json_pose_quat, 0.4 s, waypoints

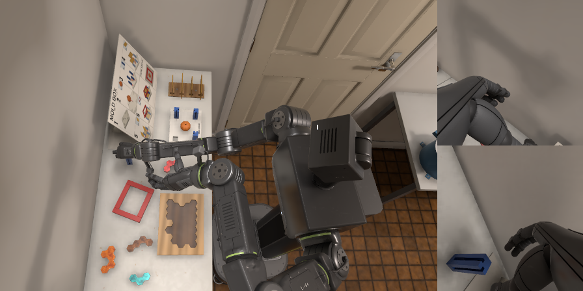R 612 -323 118, 0 -47 -88, 100 0 0, 47, tips 12 9 105, 20 69 105, 5 69 105, -8 34 56, -18 33 50. L 478 -91 569, 36 -78 -52, -77 -56 31, 81, tips 13 10 103, 18 -89 104, 3 -90 105, -11 -90 102, -24 -88 86. Base. Camera 487 236 1432, -17 -39 -91, -98 14 13
{"right": {"position": [0.612, -0.323, 0.118], "rotation": [0.171, 0.686, 0.687, -0.169], "gripper": 0.047, "thumb": [0.012, 0.009, 0.105], "index": [0.020, 0.069, 0.105], "middle": [0.005, 0.069, 0.105], "ring": [-0.008, 0.034, 0.056], "little": [-0.018, 0.033, 0.050]}, "left": {"position": [0.478, -0.091, 0.569], "rotation": [0.336, 0.808, -0.324, 0.358], "gripper": 0.081, "thumb": [0.013, 0.010, 0.103], "index": [0.018, -0.089, 0.104], "middle": [0.003, -0.090, 0.105], "ring": [-0.011, -0.090, 0.102], "little": [-0.024, -0.088, 0.086]}, "base": [0.000, 0.000, 0.000]}

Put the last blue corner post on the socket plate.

{"right": {"position": [0.614, -0.322, 0.096], "rotation": [0.170, 0.689, 0.685, -0.167], "gripper": 0.037, "thumb": [0.013, 0.014, 0.105], "index": [0.020, 0.064, 0.105], "middle": [0.005, 0.064, 0.105]}, "left": {"position": [0.478, -0.092, 0.568], "rotation": [0.336, 0.808, -0.325, 0.359]}}
